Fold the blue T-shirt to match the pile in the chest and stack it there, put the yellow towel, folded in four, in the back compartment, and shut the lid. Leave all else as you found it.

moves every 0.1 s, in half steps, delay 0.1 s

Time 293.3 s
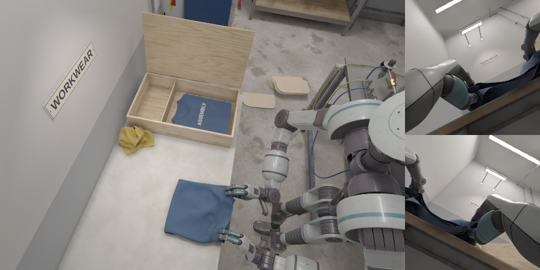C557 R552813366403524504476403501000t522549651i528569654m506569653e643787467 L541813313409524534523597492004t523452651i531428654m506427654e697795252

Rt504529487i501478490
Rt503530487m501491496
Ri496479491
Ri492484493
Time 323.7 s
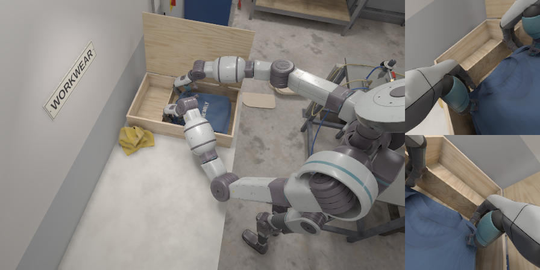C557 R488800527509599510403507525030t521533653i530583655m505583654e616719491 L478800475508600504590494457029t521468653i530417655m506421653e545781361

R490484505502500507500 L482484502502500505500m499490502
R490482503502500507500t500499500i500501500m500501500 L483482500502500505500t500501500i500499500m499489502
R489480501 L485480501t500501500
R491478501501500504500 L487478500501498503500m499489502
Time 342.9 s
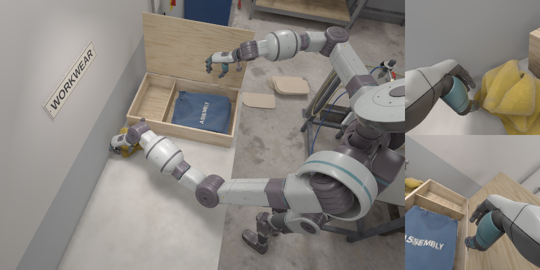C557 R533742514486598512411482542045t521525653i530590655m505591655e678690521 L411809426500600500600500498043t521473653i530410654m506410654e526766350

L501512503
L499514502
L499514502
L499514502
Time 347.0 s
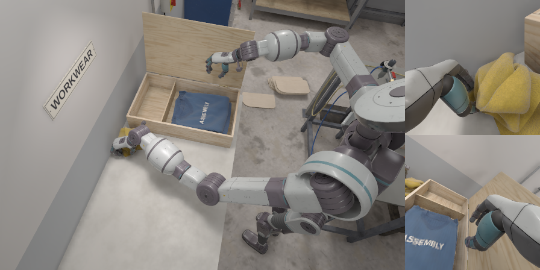C557 R534742514486598512411482542045t521525653i530590655m505591655e677691521 L411817427501600500600499497046t521476653i530409654m506410654e527766353

Lt502481497i500510498m500505499
Lt503471493i500516496m500508497
Lt503473493i500516496m500509498
Lt501487497i500509498
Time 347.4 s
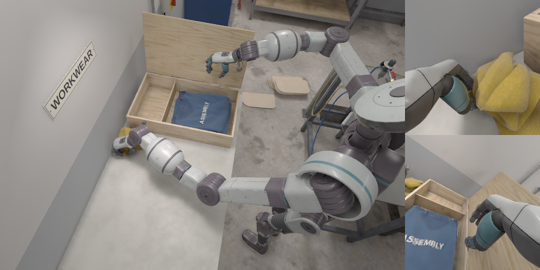C557 R534742514486598512411482542045t521525653i530590655m505591655e678690521 L412818427501600500600499497015t523455649i530422652m506417652e527766352

Lt500500501i500502501m500503501
L501504498t499504502i500500501
Lt499505502i500499501m500501501
L500506500t499506503
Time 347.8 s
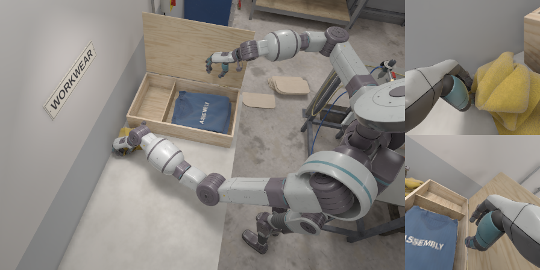C557 R534742514486598512411482542045t521525653i530590655m505591655e678690521 L411818427500600500600500497010t523452649i530423653m506420653e527766352

L500508500t499507503i500499501
Li500499501
Lt499507502i500498501
Lt499510502i500497501m500498501
Lt499513502i500494500m500495501
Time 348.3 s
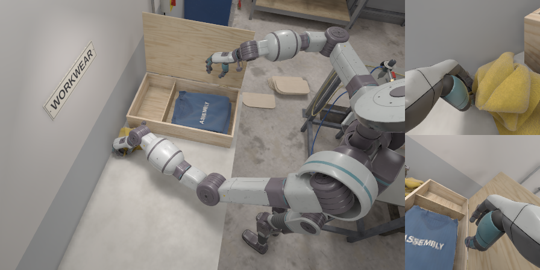C557 R534742514486598512411482542045t521525653i530590655m505591655e677690521 L411818427500600500600500497015t522456651i530421654m506420654e527766352

L500508500t499513502i500494500
Lt499513502i500495500m500496500
L502508501t500512502
L503506499t500512502
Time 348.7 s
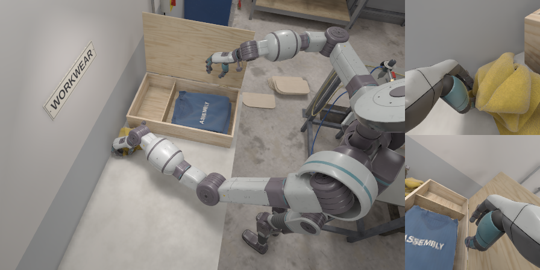C557 R534742514486598512411482542045t521525653i530590655m505591655e677690521 L411817428500600500600500497030t521465652i530415654m506415654e527766353

Lt500511501
Lt500502501
Lt500493499i500504499m500502499
Lt501482497i500509498m500505499
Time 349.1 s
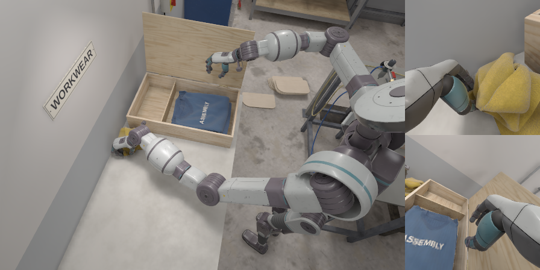C557 R534742514486598512411482542045t521525653i530590655m505591655e678690521 L411817427501600500600499497033t521469653i530415654m506415654e527766352

Lt503474493i500515496m500508498
Lt503471490i500517495m501510497
Lt502481493
Lt501490497i499508498m500504499
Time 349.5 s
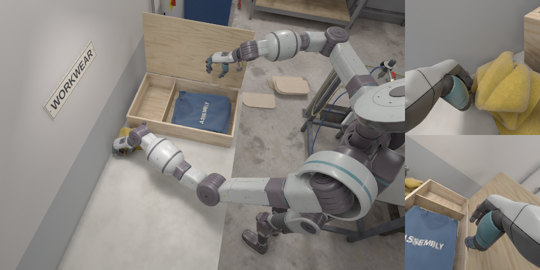C557 R533742514486598512411482542045t521525653i530590655m505591655e678690521 L411818427501600500600499497006t523450649i530425652m506423652e527767352

L500504500t500496499i499504499m500502500
Lt499500501i500502501m500501501
L500506500t499503502i500501501
L500508500t499504502i500500501
hold
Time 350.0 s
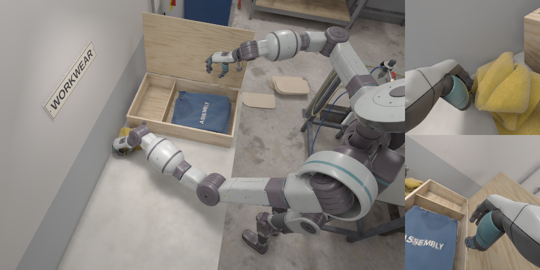C557 R534742514486598512411482542045t521525653i530590655m505591655e678690521 L411818427500600500600500497008t522452651i530424654m506422654e527766352

Lt499504501m500501500
Lt499507502i500499500m500500501
Lt499510502i500497500m500499500
Lt499511502m500498500
L502508501t499509502i500500501m499500500
Lt500506502i500499501
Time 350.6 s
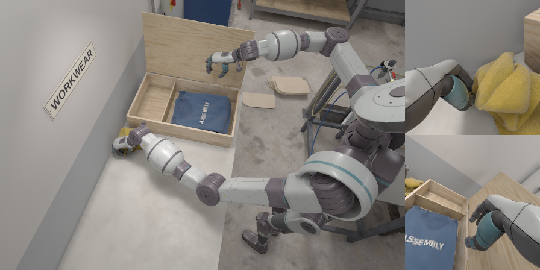C557 R534742514486598512411482542045t521525653i530590655m505591655e677690521 L411818427500600500600500497015t522457651i530421654m506421654e527766352

L502506501t500498500i500503499m500502499
Lt501490498i500507498m501504499
Lt502483495i500512496m501507498
Lt503478492i500514495m500508497
